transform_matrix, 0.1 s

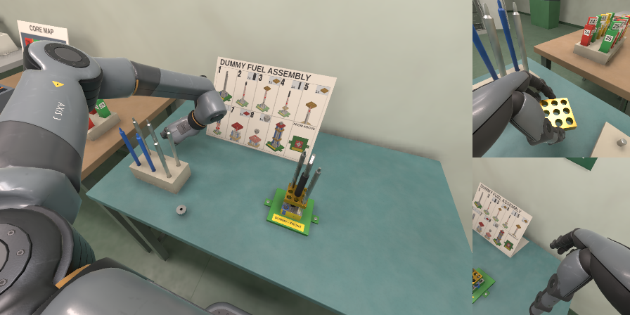R 502 -257 430, -5 26 -97, 99 17 0, 96, tips 17 -13 122, 29 106 123, 6 107 125, -18 107 121. L 563 450 71, 37 49 -79, 85 -53 7, 33, tips 15 -12 124, 27 -80 125, 6 -44 68, -13 -40 60. Base. Head 22 47. Camera 123 31 563, 63 25 -74, 38 -93 0
right matrix: -0.161 0.986 -0.046 0.502 0.952 0.168 0.256 -0.257 0.260 -0.003 -0.966 0.430; gripper: 0.096; thumb: 0.017 -0.013 0.122; index: 0.029 0.106 0.123; middle: 0.006 0.107 0.125; ring: -0.018 0.107 0.121
left matrix: 0.381 0.845 0.374 0.563 0.695 -0.529 0.486 0.450 0.609 0.075 -0.790 0.071; gripper: 0.033; thumb: 0.015 -0.012 0.124; index: 0.027 -0.080 0.125; middle: 0.006 -0.044 0.068; ring: -0.013 -0.040 0.060
base: 0.000 0.000 0.000
head: 0.387 0.828

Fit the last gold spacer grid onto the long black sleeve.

right matrix: -0.161 0.986 -0.046 0.503 0.952 0.168 0.256 -0.258 0.260 -0.002 -0.965 0.430
left matrix: 0.441 0.796 0.415 0.557 0.659 -0.601 0.452 0.404 0.609 0.075 -0.790 0.101; gripper: 0.019; thumb: 0.019 -0.028 0.122; index: 0.026 -0.063 0.123; middle: 0.006 -0.044 0.066; ring: -0.013 -0.041 0.058
head: 0.385 0.828
